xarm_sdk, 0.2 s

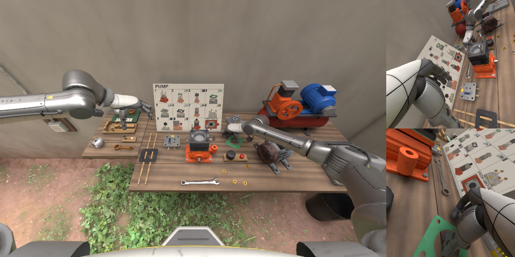R 661 -224 3, 1 2 -100, 55 83 3, 20, tips 16 25 122, 17 75 124, 7 47 80, -11 43 71. L 548 235 280, 0 0 -100, -62 79 0, 99, tips 9 7 134, 25 -109 135, 7 -109 136, -11 -109 131. Base. Head 0 49. Camera 133 1 713, 66 0 -75, 0 -100 0
right.set_servo_cartesian([660.5, -223.8, 3.5, 178.5, 0.0, 146.5])
right.set_gripper_position(162)
right.move_thumb(15.6, 25.4, 121.9)
right.move_index(17.3, 75.4, 123.5)
right.move_middle(6.8, 47.2, 80.0)
right.move_ring(-10.8, 43.2, 71.0)
left.set_servo_cartesian([547.8, 235.4, 280.3, -179.9, 0.1, -141.9])
left.set_gripper_position(814)
left.move_thumb(9.2, 6.8, 133.7)
left.move_index(24.7, -108.6, 135.3)
left.move_middle(6.9, -108.8, 135.6)
left.move_ring(-11.1, -109.2, 131.2)
base.move(0.0, 0.0, 0.0)
head.move(0.1, 48.7)

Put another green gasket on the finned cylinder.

right.set_servo_cartesian([660.0, -224.1, 1.1, 178.6, 0.0, 146.5])
right.set_gripper_position(101)
right.move_thumb(16.6, 30.4, 121.9)
right.move_index(18.3, 70.5, 123.5)
right.move_ring(-10.8, 43.2, 71.1)
left.set_servo_cartesian([548.1, 235.2, 280.4, -179.9, 0.1, -141.9])
left.set_gripper_position(816)
left.move_thumb(9.1, 7.0, 133.4)
left.move_index(25.2, -109.4, 135.2)
left.move_middle(6.9, -108.6, 135.6)
left.move_ring(-11.1, -109.9, 131.2)
base.move(0.1, -0.2, 0.0)
